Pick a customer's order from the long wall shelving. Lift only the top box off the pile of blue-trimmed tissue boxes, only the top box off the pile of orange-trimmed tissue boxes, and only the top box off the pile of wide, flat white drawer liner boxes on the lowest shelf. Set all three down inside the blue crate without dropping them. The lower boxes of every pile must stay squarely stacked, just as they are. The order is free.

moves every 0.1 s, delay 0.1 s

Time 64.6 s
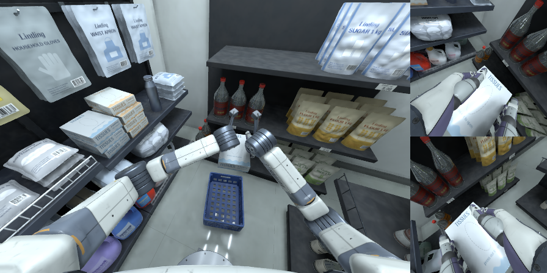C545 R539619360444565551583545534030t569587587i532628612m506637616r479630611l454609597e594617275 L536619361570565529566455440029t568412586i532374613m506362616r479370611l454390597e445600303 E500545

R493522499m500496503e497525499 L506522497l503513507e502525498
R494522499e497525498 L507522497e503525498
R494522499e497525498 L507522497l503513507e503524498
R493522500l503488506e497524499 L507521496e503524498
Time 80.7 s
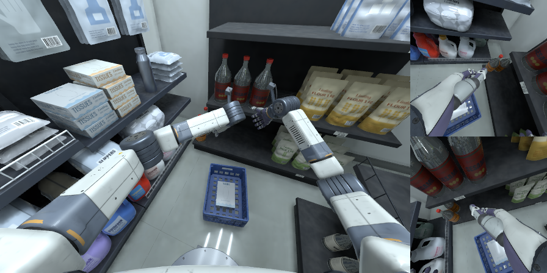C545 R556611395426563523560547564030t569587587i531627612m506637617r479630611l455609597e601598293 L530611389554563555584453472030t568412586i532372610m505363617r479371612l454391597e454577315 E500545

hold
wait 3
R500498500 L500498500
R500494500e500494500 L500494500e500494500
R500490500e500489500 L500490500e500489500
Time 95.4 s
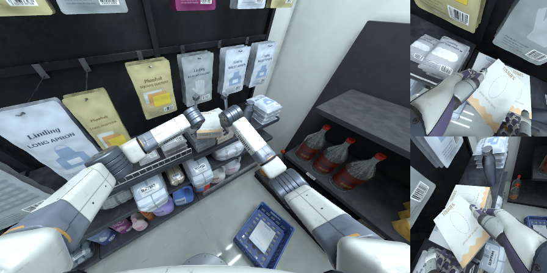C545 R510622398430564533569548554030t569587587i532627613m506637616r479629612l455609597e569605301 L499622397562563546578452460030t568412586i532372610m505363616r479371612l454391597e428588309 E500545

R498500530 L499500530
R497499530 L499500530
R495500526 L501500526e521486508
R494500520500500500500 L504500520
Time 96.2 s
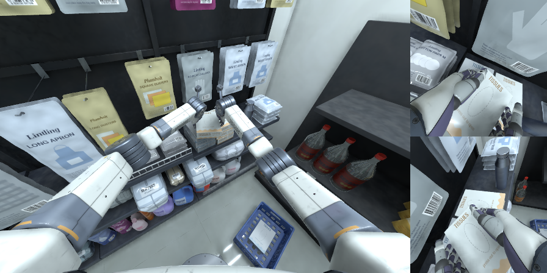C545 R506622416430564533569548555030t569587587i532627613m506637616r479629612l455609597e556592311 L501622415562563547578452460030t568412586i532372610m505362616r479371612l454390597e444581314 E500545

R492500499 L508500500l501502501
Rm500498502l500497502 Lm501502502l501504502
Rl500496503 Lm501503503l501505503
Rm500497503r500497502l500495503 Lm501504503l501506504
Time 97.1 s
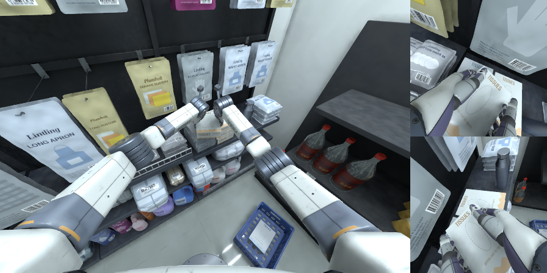C545 R504622416431565533570546554031t569587587i532627613m505639615r479630610l454611595e555591311 L502622416560564547580454461031t568412586i532372610m506361616r479370611l454389595e446580314 E500545

R494497499r501497502l501493505 L506497499r500503502l502507505
R494493498m501495504r501497503 L506493498l502507505
R495490492 L507490492l502508505
R496490482m501495504r501496503l502493505 L508489482
R497491472e518519488 L509490472m500504503
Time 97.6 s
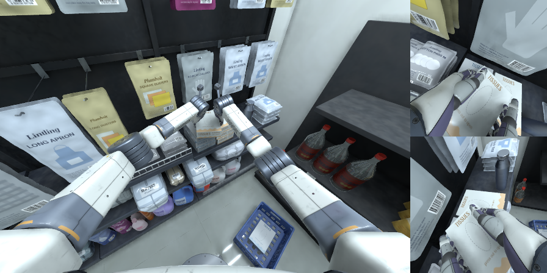C545 R504620415432565533570546554030t569587587i532627613m505638616r479630611l454610596e556592311 L502621415560565547580454461030t568412586i532372610m506362616r479371611l454390596e445580314 E500545

R497492466m501495503l502493505e521521486 L510491466
R500493462500500502500 L514493463500501498500
R505495461500501502500l501493505 L519495462500503498500
R512496461500504503500l501492505 L526496462500505497500l502508505e491507496
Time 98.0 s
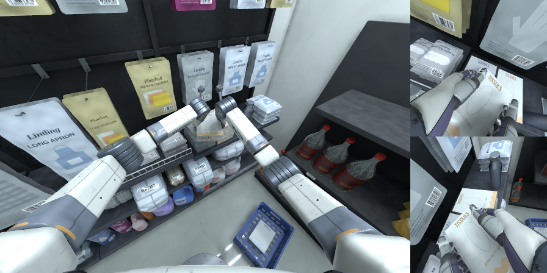C545 R506618403432565534571546554030t569587587i532627613m506637617r479629612l454610596e564600306 L503618403560565547580454461030t568412586i532372610m505363617r479371612l454390596e437584312 E500545

R519497460500506503500r500498501 L532496462500507497500
R522497459500506503500 L535497461500508497500
R523497459500506503500l502492504 L537497460500509497500
R523498460500507503500e525516475 L537497460500509497500l502509505
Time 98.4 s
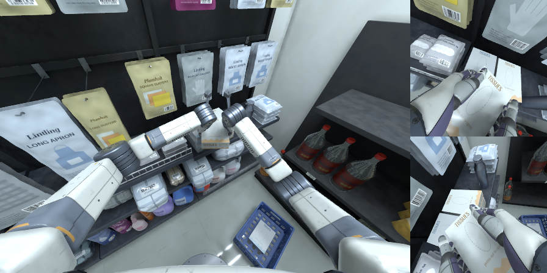C545 R515616388435565539575545549030t569587587i532627612m506637617r479629612l454610597e575608297 L512616388563565542577454455030t568412586i532372610m505363617r479371612l454390596e434586311 E500545

R523498460500507503500e525514475 L537497460500509497500
R523498460500507502500e524513474 L537498460500508497500m501503503
R523498460500507502500e522512473 L537498460500508498500r501502501
R522498463500507503500 L535497462499508497500l502509506
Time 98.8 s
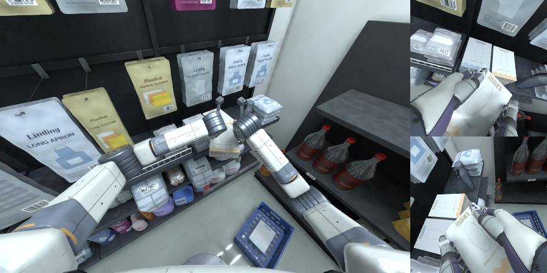C545 R527615373439565546579545541030t569587587i532627612m506638616r479629611l455610596e586614288 L525615374567565535572454447030t568412586i532372610m505362617r479371612l454390596e437589310 E500545

R519499467500506503500l501492506 L531497466499507497500m501504502
R512499476 L524498474499506497500e510503499
Rl501491506 L515499486l502510506e505500500
R496500497
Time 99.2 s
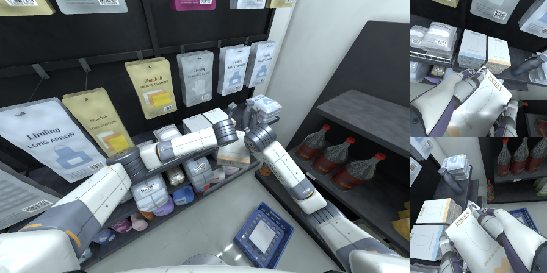C545 R537615361443565551582546534030t569587587i532627612m506638616r479629611l454610596e593617279 L534615361570565529567454441030t568412586i532372610m506362617r479371611l454390596e441591310 E500545

R494500500500500503500r501498502
Rl502491505
hold
Lr500501502l503510506
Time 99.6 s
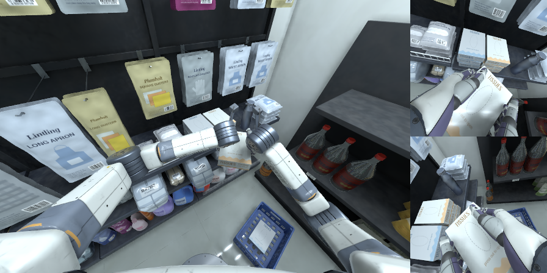C545 R538615360443565550582546533030t569587587i532627612m506638616r479630611l454610596e594617278 L535615361570565528566454441030t568412586i532372610m506362616r479371611l454390596e441590310 E500545

Rl502490506 L506499497500500497500 B500500498
B500500496
B500500494
B500500491
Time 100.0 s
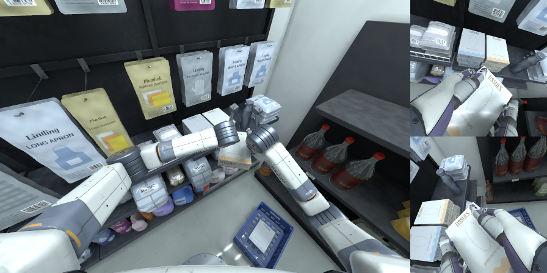C545 R538615360443565550582546533030t569587587i532627612m506638616r479629612l454609596e594617278 L535615361570565529566454441030t568412586i532372610m506362616r479370612l455390596e441590310 E500545

Ll502511507 B500500488
Lr500502501 B500500487
B500500486
Lr500502500 B500500484
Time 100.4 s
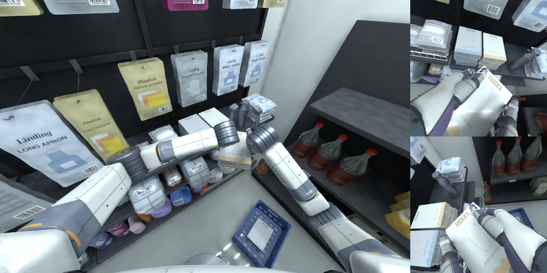C545 R538615360443565550582546533030t569587587i532627612m506638616r480629612l454609596e594617278 L535615361570565529566454441030t568412586i532372610m506362617r479370612l454390596e441590310 E500545

Rm500495503r500498501 B500500483
B500500483
Ll503511506 B500500484
B500500485
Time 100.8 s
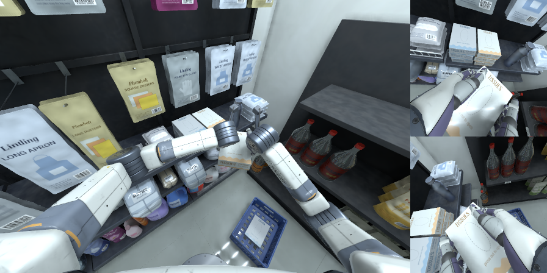C545 R538615360443565550582546533030t569587587i532627612m506637616r479629612l454609596e594617278 L535615361570565529566454441030t568412586i532372610m506362617r479371611l454391597e441590310 E500545

B500500485
B500500486
B500500489
Rl502490506 B500500492
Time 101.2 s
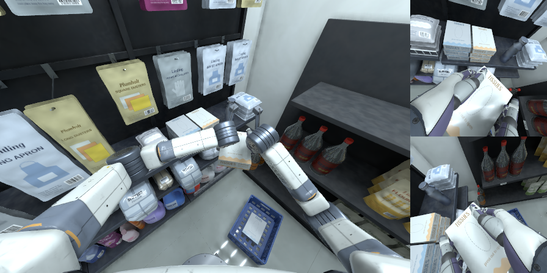C545 R538615360443565550582546533030t569587587i532627612m505637616r479629611l454609596e594617278 L535615361570565529566454441030t568412586i532372610m506363617r479371611l454391596e441590310 E500545

Lr501501501 B500500494
Rm501495504 B500500496
hold
Lr500501501 B500500498
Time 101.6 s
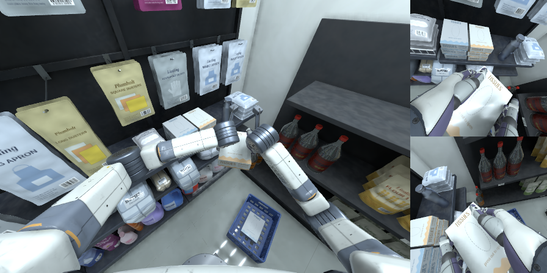C545 R538615360443565550582546533030t569587587i532627612m506637616r479629611l454609596e594617278 L535615361570565529566454441030t568412586i532372610m506363617r480371611l454391596e441590310 E500545

Rl502489507 B500500496
Rr500499501 Lr500500501 B500500493
B500500490
Ri500503497 B500500488
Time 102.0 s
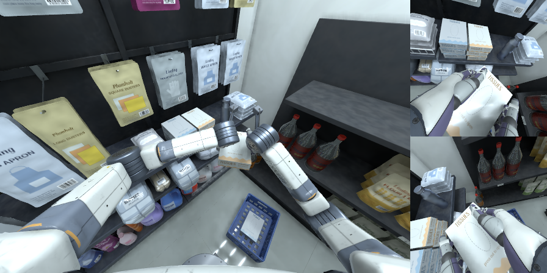C545 R538615360443565550582546533030t569587587i532627612m506637617r479629612l454609597e594617278 L535615361570565529566454441030t568412586i532372610m506363617r479371612l455391596e441590310 E500545

Ri500503497m500496503 Lm500503502 B500500487
Ri500503497 Lr500501500 B500500485
B500500484
Ri501504496m501495502 Lr500501500 B500500483
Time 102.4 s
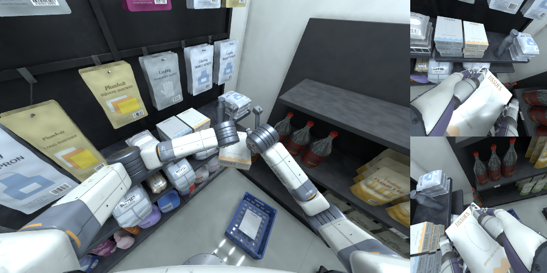C545 R538615360443565550582546533030t569587587i532627613m505638617r479629612l454609597e594617278 L535615361570565529566454441030t568412586i532372610m506363617r479370612l454391596e441590310 E500545

Ri501504496l503489506 Lr500501500 B499500483
Ri501504496 B499500484
Ri500503497 L507499496l503511507 B500501485
Ri500503497 B501500486
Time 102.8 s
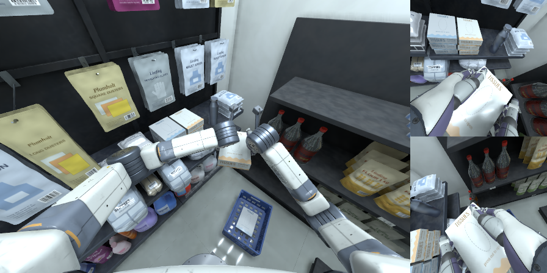C545 R538615360443565550582546533030t569587587i532628612m506637616r479629612l455609597e594617278 L535615361570565529566455441030t568412586i532372610m506363617r479371611l454391596e441590310 E500545

Rm500496503r501499500 B500500487
Rm500497503l502490505 Ll503512507 B500500489
Lr500501501 B500500491
R493500499 B500500494
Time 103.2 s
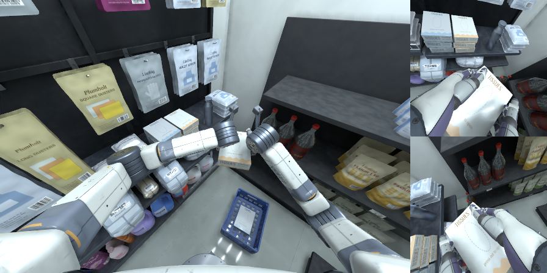C545 R538615360443565550582546533030t569587587i532627612m506637617r480629611l455609597e594617278 L535615361570565529566454441030t568412586i532372610m506362616r479371611l454390596e441590310 E500545

hold
Rl502490506 Ll503512507 B500500499
Rr500499501 B500500497
B500500495
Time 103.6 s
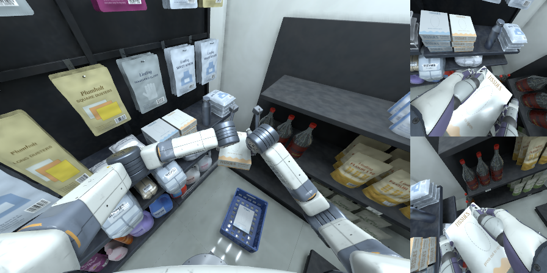C545 R538615360443565550582546533030t569587587i532627612m506638617r480629611l455609596e594617278 L535615361570565529566454441030t568412586i532372610m505362616r479371611l454391597e441590310 E500545

Rr500499501 B500500493
Rl502490507 B500500490
B500500488
Rl502489507 B500500486
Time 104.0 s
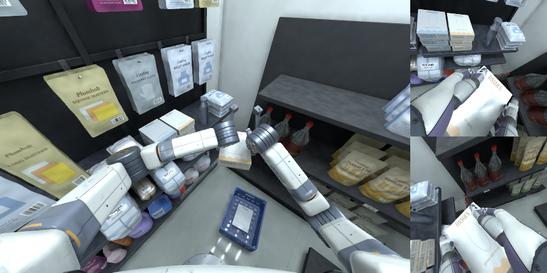C545 R538615360443565550582546533030t569587587i532627612m505638617r479630611l454610596e594617278 L535615361570565529566454441030t568412586i532372610m505362616r479371611l454391597e441590310 E500545

Rm501495502 B500500485
B500500484
B500500483
Rr500499502 B500500483
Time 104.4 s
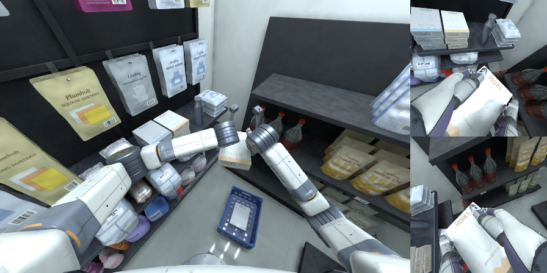C545 R538615360443565550582546533030t569587587i532627612m506637616r479630611l454610597e594617278 L535615361570565529566454441030t568412586i532372610m506362616r479371611l454391597e441590310 E500545

Rm501496503l503489506 Ll503513506 B500500484
Lm501503502 B500500485
Rr500498501 B500500486
Rm500496504r500500499l502488506 B500500487
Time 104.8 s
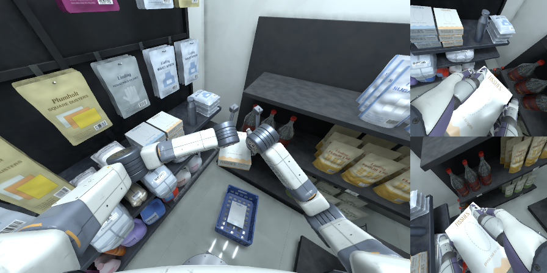C545 R538615360443565550582546533030t569587587i532627612m506637616r479630612l455609596e594617278 L535615361570565529566455441030t568412586i532372610m506363617r479371611l455391596e441590310 E500545

Rr500499499 Ll503512507 B500500490
Rr500498500 B500500492
Rl502489507 Ll503511507 B500500494
hold
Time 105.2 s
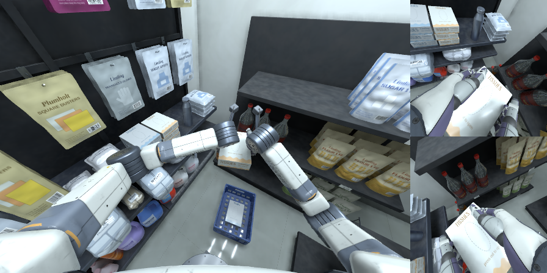C545 R538615360443565550582546533030t569587587i532627612m505638617r479629611l455609596e594617278 L535615361570565529566455441030t568412586i532372610m506363617r479371611l455391596e441590310 E500545

Rm501495502 Lr500500501 B500500499
Lm500503502l502512507 B500500498
B500500495
Rr500500501 B500500492
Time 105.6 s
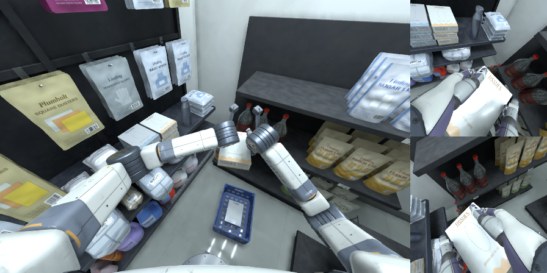C545 R538615360443565550582546533030t569587587i532627612m506637617r479629611l454609597e594617278 L535615361570565529566454441030t568412586i532372610m506363617r479370612l455391596e441590310 E500545

B500500489
Rm501496503l503489506 Lr500501500 B500500487
B500500485
B499500484
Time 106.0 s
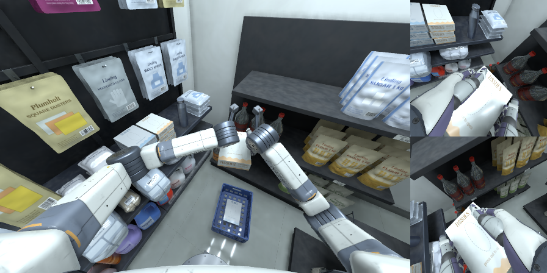C545 R538615360443565550582546533030t569587587i532627612m506637616r479630611l454609597e594617278 L535615361570565529566455441030t568412586i532372610m505363617r479370612l454391596e441590310 E500545

Ll503512507 B499500484
B500500484
Rm500496503 Lm501503502 B500500484
Lr501501500 B500500484
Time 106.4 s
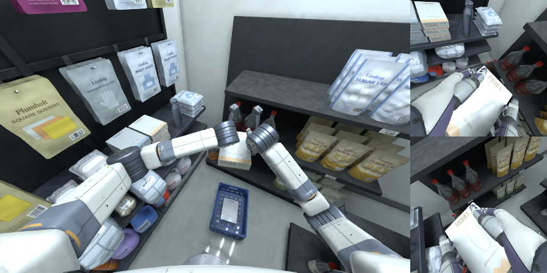C545 R538615360443565550582546533030t569587587i532627612m506637617r479630612l455609597e594617278 L535615361570565529566455441030t568412586i532372610m505363617r479370611l454391596e441590310 E500545

Ll504512507 B500500485
B500500487
B500500489
B500500491
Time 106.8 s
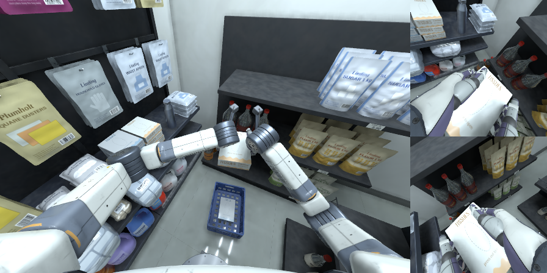C545 R538615360443565550582546533030t569587587i532627612m506637617r479630612l455609597e594617278 L535615361570565529566455441030t568412586i532372610m506363617r480371611l455391596e441590310 E500545

Lr500501501 B500500493
Ll503512508
Lr499501501 B500500499
B500500498
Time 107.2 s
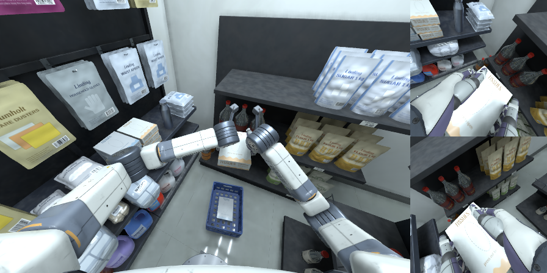C545 R538615360443565550582546533030t569587587i532627612m506638617r479630612l455609597e594617278 L535615361570565529566455441030t568412586i532372610m506363617r480371611l455391597e441590310 E500545

Ll503513507 B500500495
B500500493
Rr500499500l502489507 B500500491
Lm500502502 B500500488
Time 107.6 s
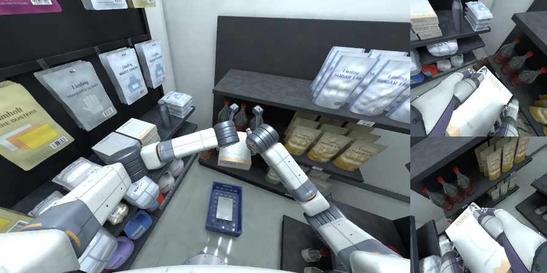C545 R538615360443565550582546533030t569587587i532627612m506638617r479630611l455609596e594617278 L535615361570565529566454441030t568412586i532372610m506363617r479371611l455391597e441590310 E500545

B500500486
B500500485
B500500484
Ll502512506 B500500483
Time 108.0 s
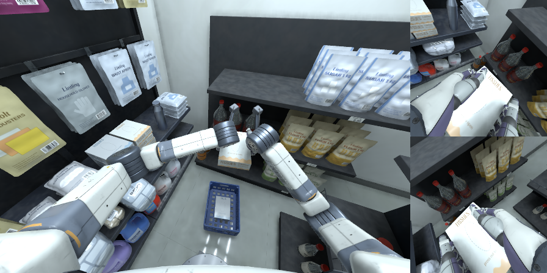C545 R538615360443565550582546533030t569587587i532627612m506638617r479629611l454610597e594617278 L535615361570565529566455441030t568412586i532372610m506362617r479371611l455391597e441590310 E500545

Rr500499501 B500500483
Lr501500500 B500500484
Rl502488506 Lm500503501 B500500485
B500500486
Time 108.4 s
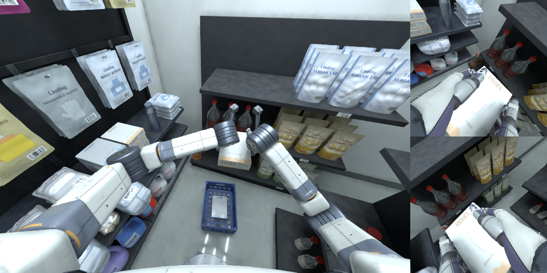C545 R538615360443565550582546533030t569587587i532627612m505638617r479629611l454609597e594617278 L535615361570565529566455441030t568412586i532372610m505362617r479371611l454391597e441590310 E500545

B500500487
Rm501496502r500499501 Lm501502501l503512507 B500500489
Lr500500501 B500500492
B500500494
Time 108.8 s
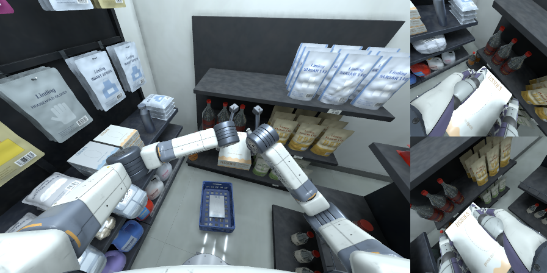C545 R538615360443565550582546533030t569587587i532627612m505637617r479629611l454609597e594617278 L535615361570565529566455441030t568412586i532372610m505363616r480371611l454391596e441590310 E500545

Lm501502502l504512507
Rl503489506 Lr500501500 B500500498
Rm501497503 B500500496
Rl503490506 Lm501503502 B500500491
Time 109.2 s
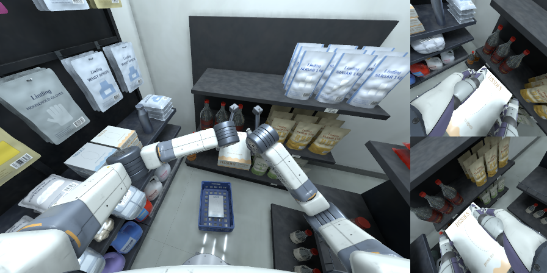C545 R538615360443565550582546533030t569587587i532627612m506637616r479629612l454609597e594617278 L535615361570565529566455441030t568412586i532372610m506362616r480370612l455391596e441590310 E500545

Rl502490506 B500500487
Lr499501500 B500500486
Ll503513507 B500500487
Rm500496502 B500500490
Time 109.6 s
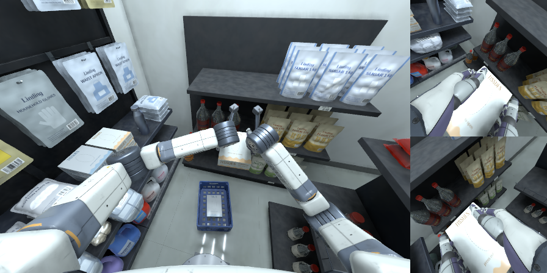C545 R538615360443565550582546533030t569587587i532627612m506638617r479629612l455609596e594617278 L535615361570565529566454441030t568412586i532372610m506362616r479370611l455391596e441590310 E500545

Rl502489507 B500500494
Lm500503502
hold
hold
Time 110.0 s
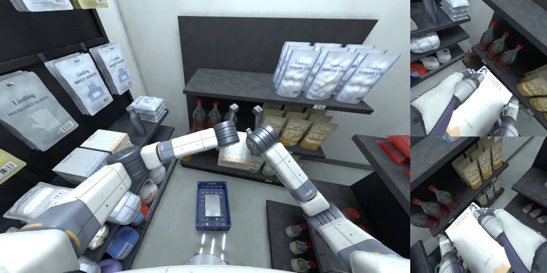C545 R538615360443565550582546533030t569587587i532627612m505638616r479630611l454610596e594617278 L535615361570565529566454441030t568412586i532372610m506363617r479371611l455391597e441590310 E500545

R500500500500500500500 L500500500500500500500l502512507
R499500500 L502500499r501500500
R495500499501500503500 L507499497499500497500m500501501
R491500498r500501499l502492504 L510499495499500495500m500498499l502508505
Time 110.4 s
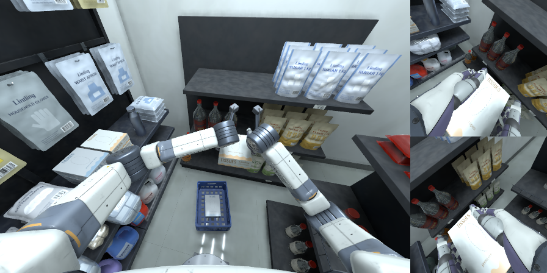C545 R539615360444566550583544533029t569587587i532627612m505635618r479629612l455607598e594616278 L535615361569566529567456440029t568412586i532372610m506365618r479371611l454394599e441590310 E500545

R492499499501500504500m500501500 L509498495l503508505
Rm500503499 Lm500498499
R494500500m500503498 Lm500499499
Lr499500501
hold
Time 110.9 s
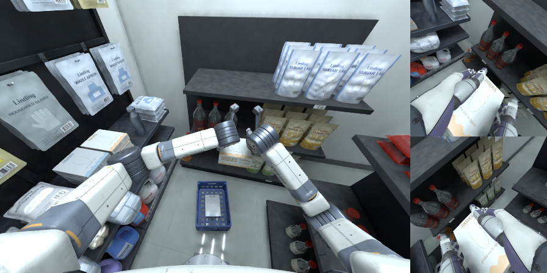C545 R538615360443565550582546534030t569587587i532628612m506637617r479630611l454610596e594617278 L536615360570565528566454440030t568412586i532372610m506362617r480370611l454390597e441590310 E500545

R494502499r501498501 L506501497
R494505499e497508499 L506505497e502507499
R494510500r501498502l504488507e497513500 L506510497r500501500l503512506e502512499
R494514500e497517500 L506514497e502517499
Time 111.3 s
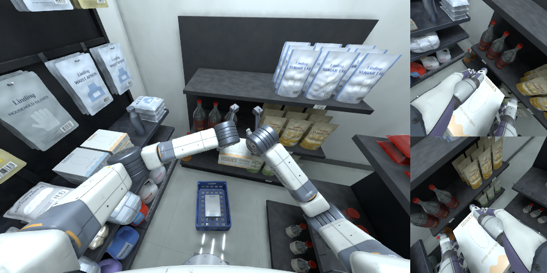C545 R538615360443565550582546534030t569587587i532628612m506638616r479630610l454610596e594617277 L536615360571565528566454440030t568412586i532372610m506362616r479370611l454390596e441590310 E500545

R494518500e497520500 L506517497e503520499
R494522500l503488507e497524499 L506521497r501501501e503524499
R494526500e497527498 L506525497e502527498
R494529500r500498501l503487507e497527496 L506528497l503512507e502528497
